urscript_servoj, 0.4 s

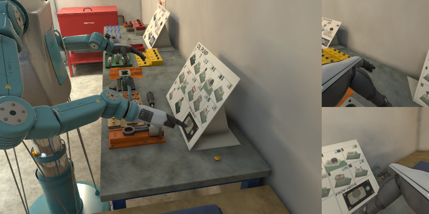R joints 8 60 -37 116 -14 -47 146, 490 -313 114, 65 49 -58, 60 -80 1, 72, tips 15 -12 123, 15 106 124, 6 44 74. L joints -8 40 -12 124 5 -41 102, 460 245 132, 52 -63 -57, -77 -64 0, 96, tips 15 12 123, 21 -106 124, 4 -106 125. Torso joints 409. Base. Camera 296 -1018 588, 19 84 -50, 97 -23 -1
servoj([0.1389, 1.0461, -0.6485, 2.0252, -0.2523, -0.8245, 2.5533]) # right
rq_move(63) # right
set_thumb([0.015, -0.012, 0.123]) # right
set_index([0.015, 0.106, 0.124]) # right
set_middle([0.006, 0.044, 0.074]) # right
servoj([-0.1421, 0.7047, -0.2090, 2.1615, 0.0951, -0.7239, 1.7724]) # left
rq_move(0) # left
set_thumb([0.015, 0.012, 0.123]) # left
set_index([0.021, -0.106, 0.124]) # left
set_middle([0.004, -0.106, 0.125]) # left
set_torso([0.409])
set_base([0.000, 0.000, 0.0000])

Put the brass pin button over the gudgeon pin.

servoj([0.4528, 1.0996, -0.7617, 1.8226, 0.1741, -0.7775, 2.1556]) # right
rq_move(130) # right
set_thumb([0.015, 0.007, 0.120]) # right
set_index([0.015, 0.091, 0.126]) # right
set_middle([0.006, 0.043, 0.074]) # right
